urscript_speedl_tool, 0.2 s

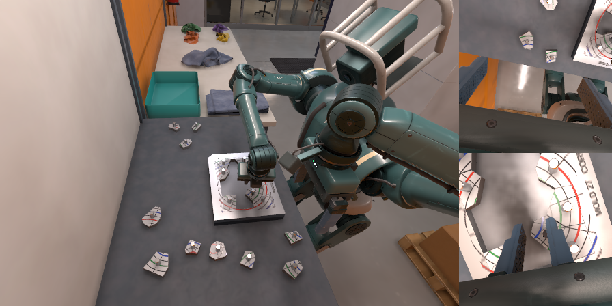R 113 598 513, 0 92 40, 100 0 0, 26. L 184 369 273, 0 100 0, -13 0 99, 110. Base. Camera 693, 4 68 74, 100 -6 0

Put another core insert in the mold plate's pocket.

speedl(in_tool([0.140, -0.139, 0.033, -0.06, -0.20, 0.23]), a=5) # right
rq_move(195) # right
speedl(in_tool([0.000, 0.000, 0.000, 0.00, 0.00, 0.00]), a=5) # left
rq_move(0) # left
set_base([0.000, 0.000, 0.00])
